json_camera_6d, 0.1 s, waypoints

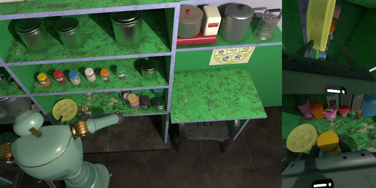R -498 146 1956, -20 -34 92, 96 -24 12, 55. L -728 241 2038, 17 -81 56, -5 -58 -81, 95. Base. Camera 1800, -6 -57 -82
{"right": {"position": [-0.498, 0.146, 1.956], "rotation": [-0.176, -0.909, -0.378, 0.965, -0.236, 0.118], "gripper": 0.055}, "left": {"position": [-0.728, 0.241, 2.038], "rotation": [-0.984, -0.110, 0.144, -0.054, -0.580, -0.813], "gripper": 0.095}, "base": [0.000, 0.000, 0.000]}

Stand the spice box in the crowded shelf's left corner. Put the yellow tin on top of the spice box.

{"right": {"position": [-0.546, 0.149, 1.968], "rotation": [-0.212, -0.899, -0.382, 0.944, -0.289, 0.157], "gripper": 0.048}, "left": {"position": [-0.730, 0.222, 2.051], "rotation": [-0.983, -0.116, 0.143, -0.049, -0.582, -0.811], "gripper": 0.095}, "base": [0.000, 0.000, 0.000]}
